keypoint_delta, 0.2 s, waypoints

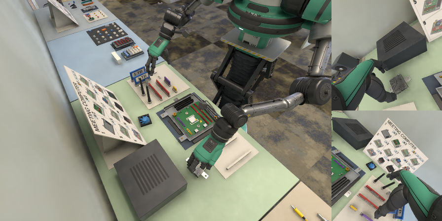R -55 526 678, 1 100 0, -77 0 -64, 96, tips 15 -12 123, 24 106 124, 6 106 126, -10 40 66, -22 39 59. L 96 617 244, 0 100 0, 74 0 67, 70, tips 15 -4 125, 24 -89 126, 6 -90 125, -10 -40 66, -21 -39 60. Base. Camera 703, -4 79 61, 100 5 0

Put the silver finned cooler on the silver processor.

R452471565494501505502500496t500500500i501500500m500500500r500500500l500500500 L496530500502500502496499495t500500500i500500500m500500500r500500500l500500501 B500500500
